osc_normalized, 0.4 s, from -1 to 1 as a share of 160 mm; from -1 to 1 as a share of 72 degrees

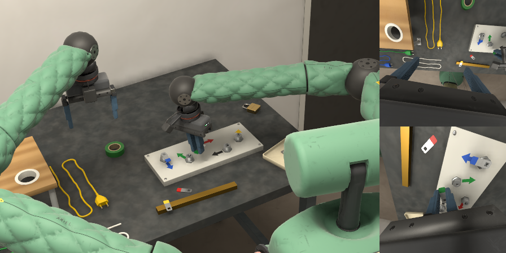R 789 73 885, -2 -13 -99, 80 59 -10, 15. L 753 369 1097, 0 0 -100, 0 -100 0, 110. Camera -665 493 2046, 79 -22 -58, -30 -95 -6

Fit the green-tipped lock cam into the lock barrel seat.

[0.186, 0.090, -0.001, -0.032, 0.024, -0.619, 1.00, 0.000, 0.001, 0.000, 0.000, 0.000, 0.000, -1.00]
